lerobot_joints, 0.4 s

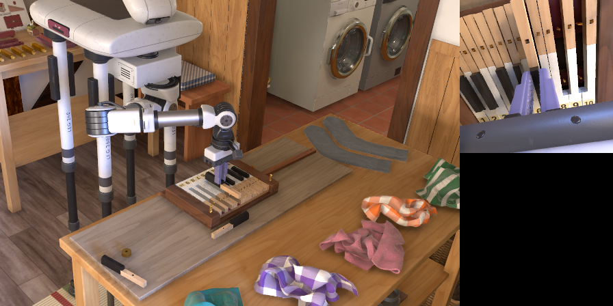R joints 74 104 -76 125 -70 93 54, 607 -52 95, 0 0 -100, 1 -100 0, 10. Torso joints 578. Base. Camera 1625 -1131 1043, -58 64 -50, 71 70 7
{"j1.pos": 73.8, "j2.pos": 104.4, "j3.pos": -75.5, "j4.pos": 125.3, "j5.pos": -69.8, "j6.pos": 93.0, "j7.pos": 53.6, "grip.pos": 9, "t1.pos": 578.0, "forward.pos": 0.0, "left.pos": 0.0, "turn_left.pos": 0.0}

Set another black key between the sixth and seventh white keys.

{"j1.pos": 73.8, "j2.pos": 103.6, "j3.pos": -77.3, "j4.pos": 126.1, "j5.pos": -71.4, "j6.pos": 91.9, "j7.pos": 53.8, "grip.pos": 6, "t1.pos": 578.0, "forward.pos": 0.0, "left.pos": 0.1, "turn_left.pos": 0.0}
